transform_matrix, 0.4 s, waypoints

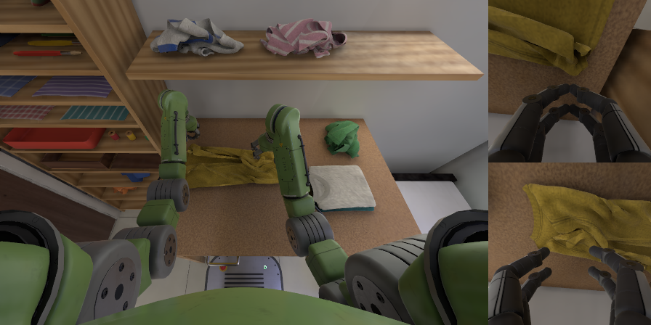R 528 -90 919, 29 6 -96, -19 98 0, 60, tips 18 -38 146, 18 38 147, -18 38 146, -18 -38 146. L 664 246 871, 30 3 -95, -12 99 0, 0, tips 18 6 147, 18 -6 147, -18 -6 147, -18 6 147. Base. Head 0 57. Camera 103 1 1500, 54 0 -84, 0 -100 0
right matrix: -0.937 -0.192 0.291 0.528 -0.184 0.981 0.055 -0.090 -0.296 -0.002 -0.955 0.919; gripper: 0.060; thumb: 0.018 -0.038 0.146; index: 0.018 0.038 0.147; middle: -0.018 0.038 0.146; ring: -0.018 -0.038 0.146
left matrix: -0.946 -0.124 0.299 0.664 -0.119 0.992 0.033 0.246 -0.301 -0.004 -0.954 0.871; gripper: 0.000; thumb: 0.018 0.006 0.147; index: 0.018 -0.006 0.147; middle: -0.018 -0.006 0.147; ring: -0.018 0.006 0.147
base: 0.000 0.000 0.000
head: -0.001 1.000

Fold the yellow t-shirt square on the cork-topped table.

right matrix: -0.937 -0.192 0.291 0.529 -0.184 0.981 0.056 -0.090 -0.296 -0.001 -0.955 0.919; thumb: 0.018 -0.037 0.146
left matrix: -0.946 -0.124 0.299 0.663 -0.119 0.992 0.033 0.247 -0.301 -0.004 -0.954 0.868; gripper: 0.006; thumb: 0.018 0.011 0.146; index: 0.018 -0.011 0.146; middle: -0.018 -0.011 0.147; ring: -0.018 0.011 0.146
